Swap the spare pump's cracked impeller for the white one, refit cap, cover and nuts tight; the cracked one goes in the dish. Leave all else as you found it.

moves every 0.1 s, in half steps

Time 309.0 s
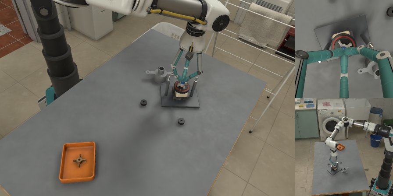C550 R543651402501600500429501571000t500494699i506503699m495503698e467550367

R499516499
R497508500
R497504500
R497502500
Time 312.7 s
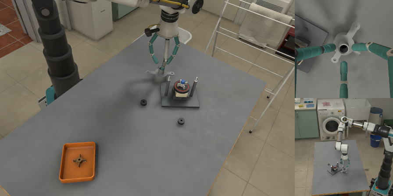C550 R525657427500600500500500600036t500475700i521512699m479512699e469547369

R499548501
R499538501
R497526503
hold
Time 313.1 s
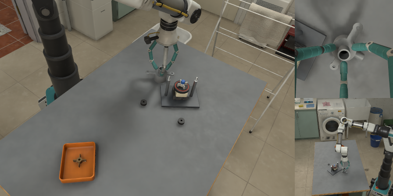C550 R525664427500600500501500600036t500475700i521512699m479512699e473546371

hold
hold
R497498500
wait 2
Rt500505500i496498500m504498500
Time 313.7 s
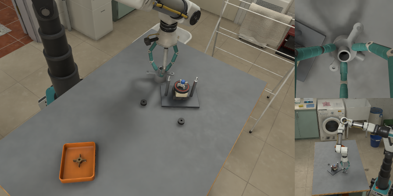C550 R525665427500600500501500600036t500475700i521512699m479512699e473546371

hold
Rt500505500i496498500m504498500
Rt500505500i496498500m504498500
Rt500505500i496498500m504498500
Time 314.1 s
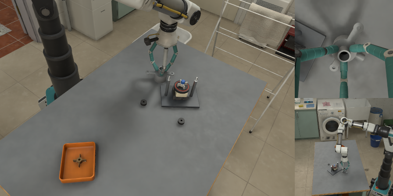C550 R525665427500600500501500600024t500483700i516510699m484509699e473546371

Rt500505500i496498500m504497500
Rt500500499i500499500m504497500
Rt500504498i495497498m505497498
Rt500508497i490494496m510495496
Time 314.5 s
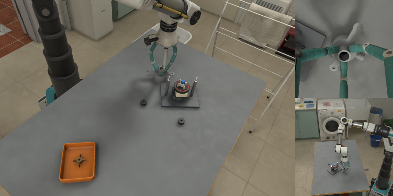C550 R525665427500600500501500600021t500484699i515509699m486508700e473546371

Rt500508498i490495497m508496497
R496490501i491495497
R496476501
R500456497
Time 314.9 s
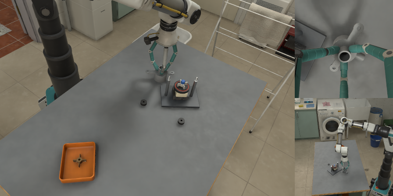C550 R525663427500600500501500600020t500485699i515509699m486509699e472546371

R506432489500498500500e467516476
R517414474
R530400453
R545398434500498500500
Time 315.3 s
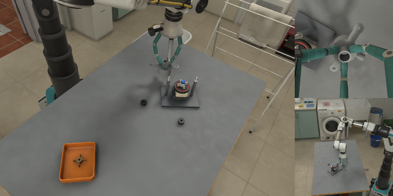C550 R529650422500600500500500600020t500485699i515509699m486509699e466549366

R559406416i490494497m508495497
R565424408t500507498i489494496m510494496
R567446404t500508498i488493496m511493496
R556474419t500509497m512493495
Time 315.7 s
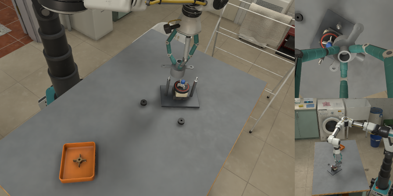C550 R540639407500600501499499600020t500485699i515509699m486508699e462551364

R537508442
R520524468m512494496
R506522486t500507498i489494496m510495496
Rt500505499i491495497m508496497
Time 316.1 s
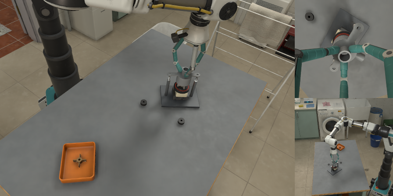C550 R544642401500600500499500600020t500485699i515509699m486508699e464549365

R497500500499498499500
hold
hold
R496500501500502500500
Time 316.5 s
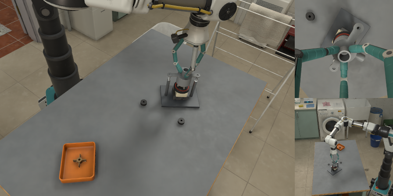C550 R544642401500600500498500600020t500485699i515509699m486508699e464549365

R496502501
R496504501
R496506501
R497508503
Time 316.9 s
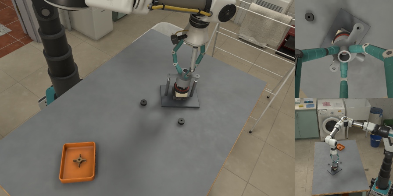C550 R544643401500600500499500600020t500485699i515509699m486508699e464549365

R496510501
R496512501
R496512501
R496512501
